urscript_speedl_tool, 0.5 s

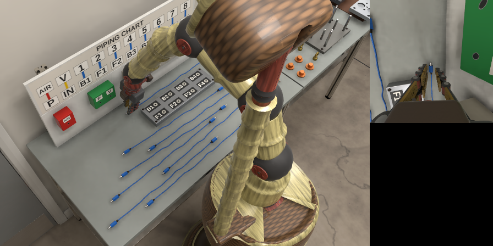R -202 1231 919, -18 97 19, -67 -26 70, 22. Base. Camera 1287, 2 83 56, 100 -2 0

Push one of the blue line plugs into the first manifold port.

speedl(in_tool([-0.034, -0.004, 0.064, 0.00, 0.00, 0.00]), a=5)
rq_move(222)
set_base([0.000, 0.000, 0.000])
